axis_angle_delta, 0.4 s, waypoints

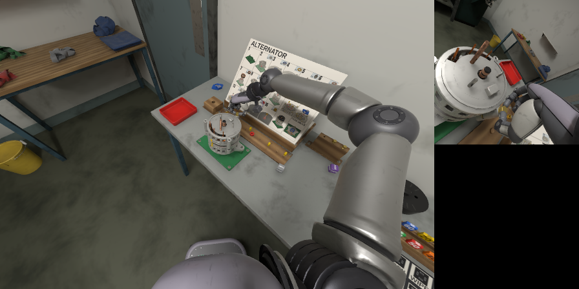R 596 -138 152, 0 -2 -100, 58 81 -2, 3, tips 14 26 90, 16 47 92, 6 37 57, -8 34 52. Base. Head -6 54. Camera 123 -9 612, 58 -6 -81, -10 -100 0

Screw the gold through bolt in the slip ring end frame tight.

position: -0.1 0.0 -0.1; rotation: 0.02 -0.02 -1.00 42.7; gripper: 0.0; thumb: 0.2 1.0 -0.5; index: 0.1 -1.1 -0.6; middle: 0.0 0.0 -0.3; ring: -0.1 0.0 -0.2
base: 0.0 0.0 0.0
